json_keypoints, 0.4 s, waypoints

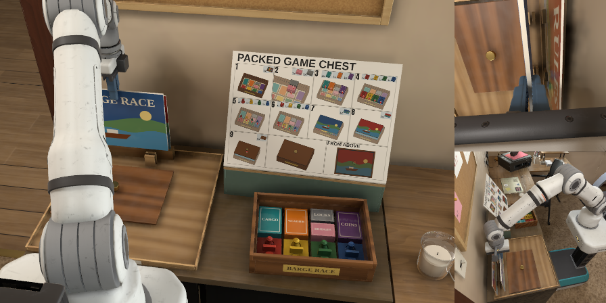R 697 186 253, -1 1 -100, 100 0 -1, 5. Base. Camera -395 -282 1007, 76 12 -64, 15 -99 0
{"arm": {"points": [697.5, 184.8, 373.2, 684.1, 185.9, 253.3, 709.6, 185.8, 253.2]}, "base": [0.0, 0.0, 0.000]}

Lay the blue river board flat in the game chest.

{"arm": {"points": [636.1, 122.4, 397.2, 619.0, 124.1, 278.0, 638.9, 124.2, 276.8]}, "base": [0.0, 0.1, 0.000]}
